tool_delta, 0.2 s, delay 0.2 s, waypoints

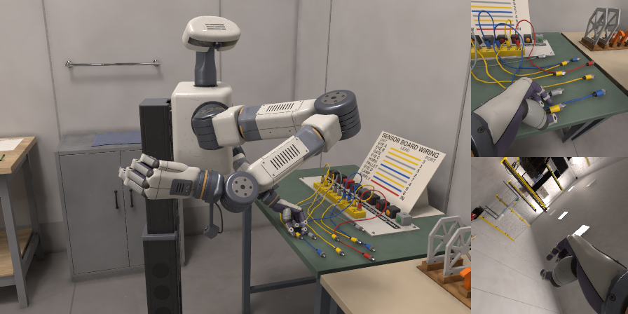R -209 257 774, -80 -25 55, -55 -8 -83, 12, tips 15 28 125, 15 66 125, 6 44 74, -10 40 66, -22 39 59. L 234 696 1351, 21 79 -58, -94 0 -35, 11, tips 15 -28 124, 15 -65 125, 6 -44 74, -10 -40 66, -21 -39 60. Base. Camera 710, 0 29 96, 100 0 0

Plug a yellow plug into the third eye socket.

R501500500500500500501t500500500i500500500m500500499r500500500l500500500 L498500502500500500493t500495500i500505500m500499500r500500500l500500500 B500500500
